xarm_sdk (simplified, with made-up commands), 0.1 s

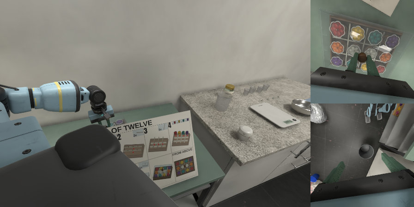R 330 -301 250, -1 1 -100, 0 100 1, 110. L 279 587 95, 0 -1 -100, -94 34 0, 25. Base. Head 42 35. Camera 93 59 599, 61 55 -57, 67 -74 0
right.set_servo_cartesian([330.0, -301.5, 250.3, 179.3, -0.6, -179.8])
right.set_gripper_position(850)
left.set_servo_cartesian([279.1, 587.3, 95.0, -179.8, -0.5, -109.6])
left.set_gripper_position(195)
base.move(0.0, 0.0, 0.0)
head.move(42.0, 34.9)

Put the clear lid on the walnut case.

right.set_servo_cartesian([329.8, -301.7, 250.3, 179.2, -0.6, -179.8])
left.set_servo_cartesian([279.2, 587.3, 91.3, -179.8, -0.5, -109.8])
left.set_gripper_position(8)
base.move(-0.1, 0.1, 0.0)
